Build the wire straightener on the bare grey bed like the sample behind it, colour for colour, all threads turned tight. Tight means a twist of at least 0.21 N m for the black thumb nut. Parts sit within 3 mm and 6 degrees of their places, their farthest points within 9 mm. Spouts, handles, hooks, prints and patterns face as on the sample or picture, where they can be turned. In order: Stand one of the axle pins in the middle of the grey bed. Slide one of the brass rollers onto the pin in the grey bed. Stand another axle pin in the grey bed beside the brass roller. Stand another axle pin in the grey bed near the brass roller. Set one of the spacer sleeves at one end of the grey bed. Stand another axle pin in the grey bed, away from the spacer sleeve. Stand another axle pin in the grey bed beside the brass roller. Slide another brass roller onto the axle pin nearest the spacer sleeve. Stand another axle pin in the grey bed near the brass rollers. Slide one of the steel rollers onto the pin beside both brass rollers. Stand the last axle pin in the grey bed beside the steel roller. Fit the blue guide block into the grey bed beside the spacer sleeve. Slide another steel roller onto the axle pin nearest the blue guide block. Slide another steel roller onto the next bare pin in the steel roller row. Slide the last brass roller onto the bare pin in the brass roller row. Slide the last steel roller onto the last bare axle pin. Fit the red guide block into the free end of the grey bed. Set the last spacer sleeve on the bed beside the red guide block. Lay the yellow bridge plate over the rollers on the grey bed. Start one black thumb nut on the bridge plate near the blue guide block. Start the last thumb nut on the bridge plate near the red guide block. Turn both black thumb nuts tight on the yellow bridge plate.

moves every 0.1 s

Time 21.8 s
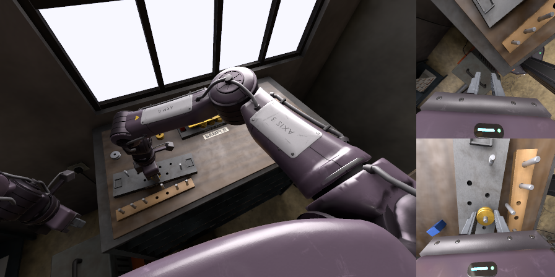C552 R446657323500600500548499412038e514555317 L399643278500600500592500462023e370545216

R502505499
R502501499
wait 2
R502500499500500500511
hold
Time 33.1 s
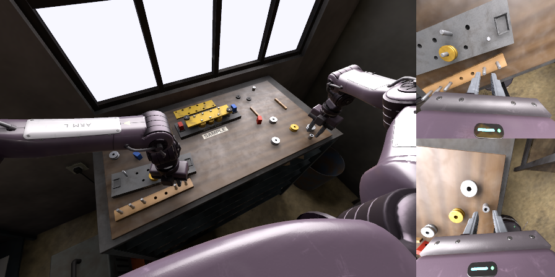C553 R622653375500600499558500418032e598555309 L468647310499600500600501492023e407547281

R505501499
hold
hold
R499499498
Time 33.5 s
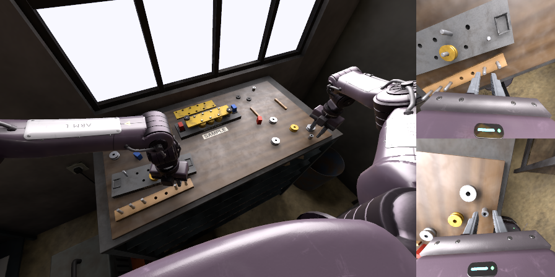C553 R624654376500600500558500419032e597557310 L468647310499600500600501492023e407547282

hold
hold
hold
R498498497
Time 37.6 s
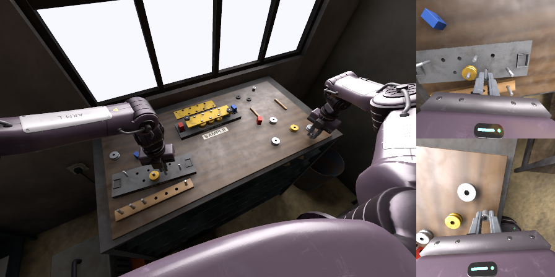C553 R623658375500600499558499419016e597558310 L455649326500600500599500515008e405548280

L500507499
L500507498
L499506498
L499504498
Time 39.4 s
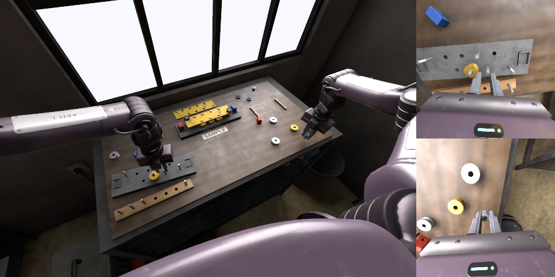C553 R613656372500600500558500419016e604554303 L454647324500600500599500516019e402547278

R448494483500499501500 L476494474500494500500
R449494483 L473498471500493500500
R450494484 L473500469500493500500
R450494484 L474500469500494500500
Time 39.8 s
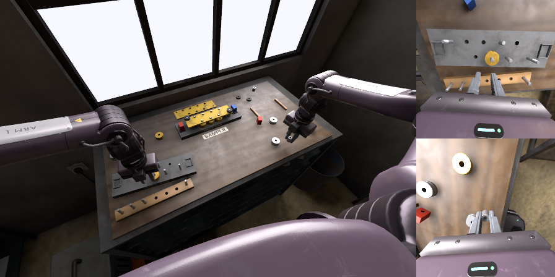C552 R588653365500600500559500419016e608553300 L443645311500600500596500527023e390546268

R450493484500499500500e495496507 L474499469500494500500
R450492484e491495509 L474499469500493500500
R450491484 L474500469499493500500
R450491484 L474501471499494500500e483498471
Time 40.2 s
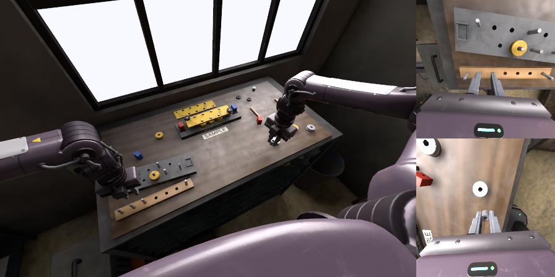C552 R567650359500600500560500420016e606551302 L431645298500600500593500536023e379547255

R450492484 L477502473500495500500
R450491485500499500500e482496518 L482504479500496500500
R450491484e478493520 L488506485500497500500
R450491485 L493505491500498500500
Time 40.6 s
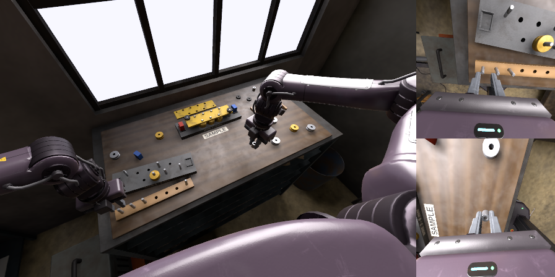C552 R544646352500600500560500420016e598550310 L423646290500600500591500542023e374547244

R451492485
R451492484
R451491484500499500500e466493520
R451491484e462487519
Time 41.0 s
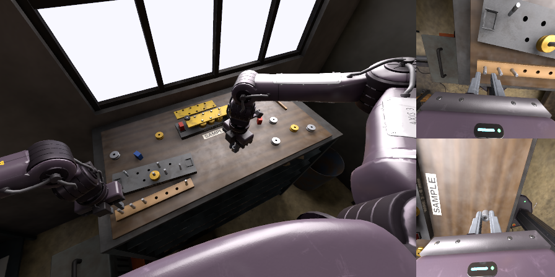C552 R522643345500600500561500421016e586548318 L423647289500600500590500543023e374547243

R450492484e457486518
R451493484e456488515
R450493485500499501500e456492512 L500500499
R451494485e455497509
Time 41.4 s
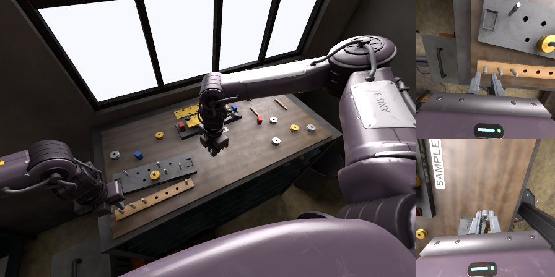C552 R500640339500600500561500421016e567543325 L423647289500600500590500543023e374547243

R451494484e452493506
R452496484e452494503
R453497485500499500500e453498500
R460498487e460503498
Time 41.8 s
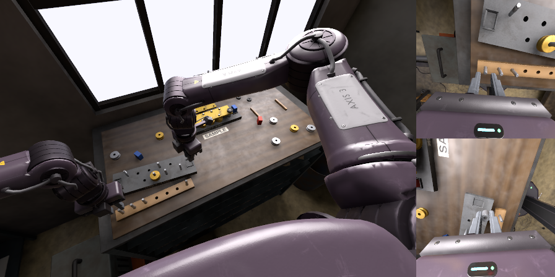C552 R478638332500600500562500422016e546541326 L423647289500600500590500543023e374547243

R471498490e470503497
R484499494
R495499497
hold
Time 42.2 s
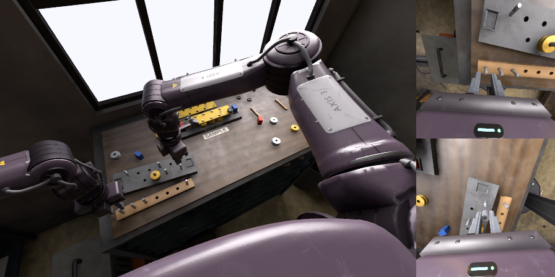C552 R469638330500600500562500422016e538542325 L423647289500600500590500543023e375547243

hold
hold
hold
hold
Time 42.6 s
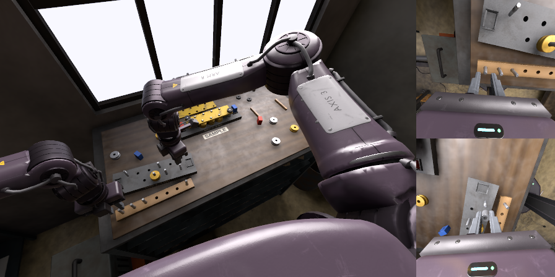C552 R469638330500600500562500422016e538542325 L423647289500600500590500543023e374547243

R503500501
L502499500
R503500500
hold
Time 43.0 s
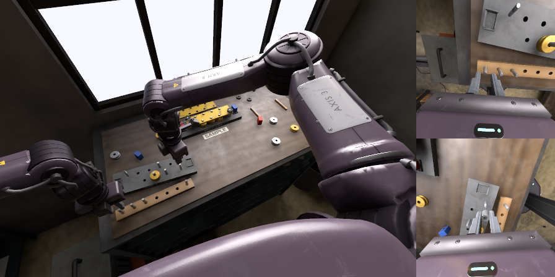C552 R470638330500600500562500422016e538542325 L423647289500600500590500543023e374547243

hold
hold
R502506500 L500509499
R504512502 L499517499
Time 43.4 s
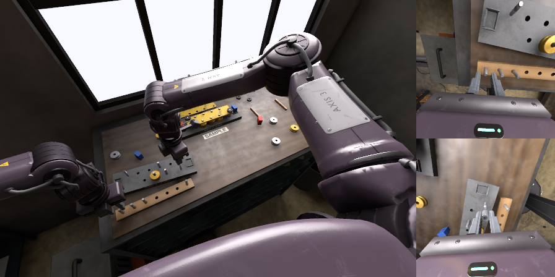C552 R470640331500600500562499422016e538543326 L423650289500600500590500543023e374548244

R504513502 L500515500
R503510501 L501508500
R503507500 L501503499
R502504499
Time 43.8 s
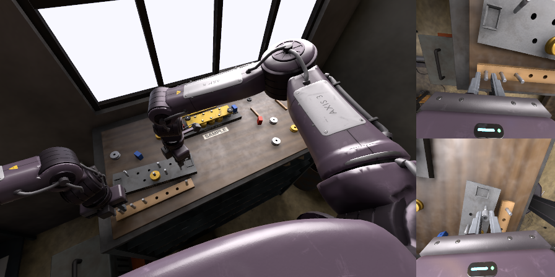C552 R471645331500600500562500422016e538545326 L422654289500600500590500543023e375550244

R501504499
R501504499
R501503499
hold
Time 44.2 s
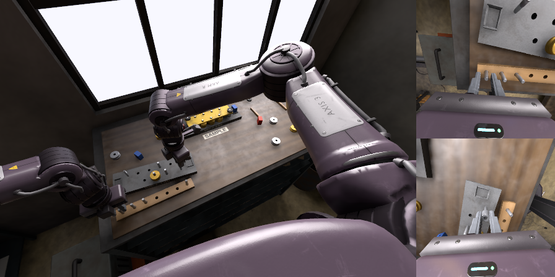C552 R471647331500600500562500422016e538547326 L422654289500600500590500543023e375550244

hold
L502499499
R502500499
R502505500
R501512499
R501517499
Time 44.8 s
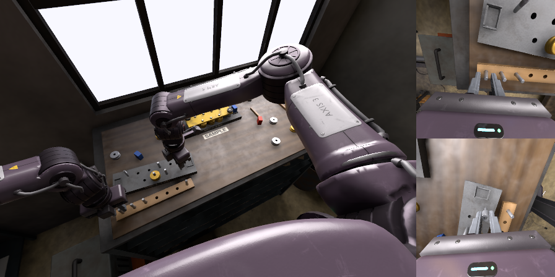C552 R471649331500600500562500422016e537548326 L422654289500600500590500543023e375550244

R502518500
R502514500501500501500
R501507499
R502503499
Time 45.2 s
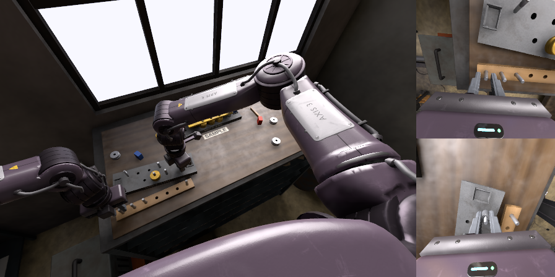C552 R471656331500600501562501422016e537552326 L423654289500600500590500543023e375550244

hold
R501499500
R501499500500500500512 L501499500500500500477
hold
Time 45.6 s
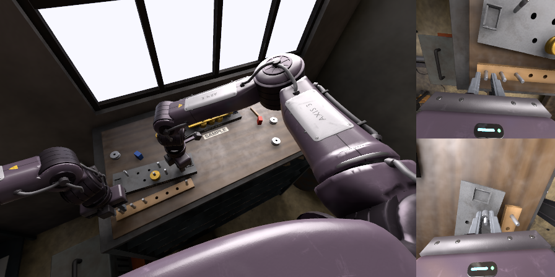C552 R471656331500600500562501422016e537552326 L422654289500600500590500543023e375550244

hold
hold
hold
hold
R501498499 L501499499
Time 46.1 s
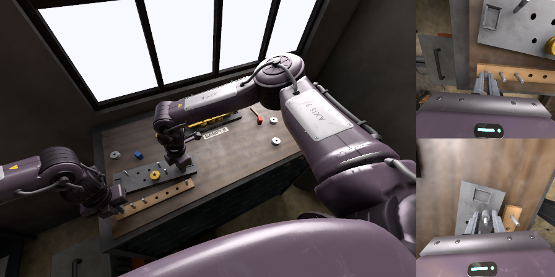C552 R471656331500600500562501422028e537552326 L423654289500600500590500543008e375550244

R501491499 L501496499
R501484499 L501491499
R502476499e503485500 L502485499
R504472499500500500524e505483500 L502482501
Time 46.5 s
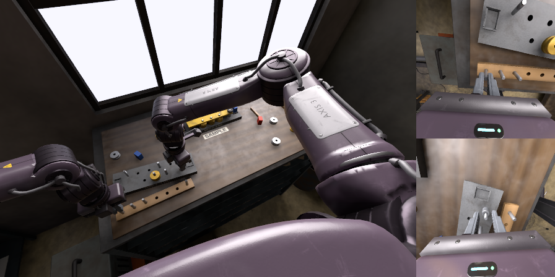C552 R471649331500600501562501422028e538548326 L423650289500600500590500543008e374548243

R512476504500500499500e511486501 L502482511500499501500
R523485509e516489501 L504486523
R533493513501500498500 L506492535499498500500
R540497516502500498500 L507496542500498500500
